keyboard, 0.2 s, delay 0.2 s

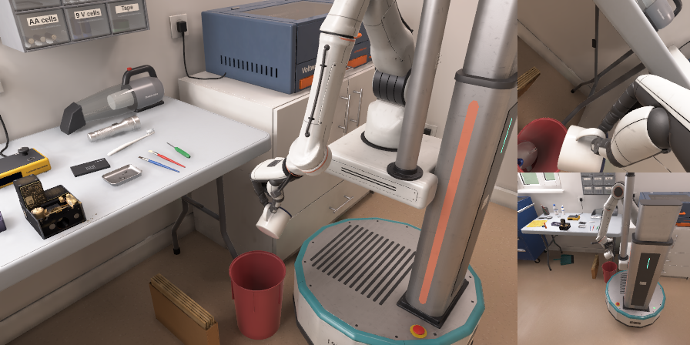R 22 695 1001, 6 97 22, -72 -11 69, 0, tips 21 53 177, 23 77 178, 9 62 103, -14 58 92, -30 56 83. Camera 1279, -1 50 86, 100 2 0

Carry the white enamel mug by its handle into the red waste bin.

> a14 f42 w8 k1 q5 l3
